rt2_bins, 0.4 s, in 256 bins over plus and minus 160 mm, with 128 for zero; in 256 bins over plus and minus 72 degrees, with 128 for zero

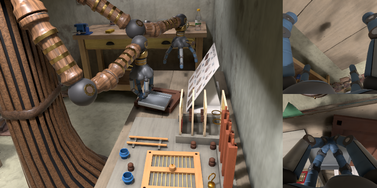R 469 52 88, -1 -1 -100, 88 47 -1, 3, tips 0 -11 177, 10 -1 177, -1 11 178, -11 0 178. L 705 547 106, 0 0 -100, 0 -100 0, 195, tips 0 110 179, 110 0 179, 0 -110 179, -110 0 179. Camera 584 -1123 673, -9 89 -44, 100 7 -7

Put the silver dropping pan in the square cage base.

0 136 190 129 128 128 120 255 128 128 128 128 128 128 128 128 128 128 128 128 128 128 128 128 128 128 0 128 128 128 128 128 128 128 128 128 128 128 128
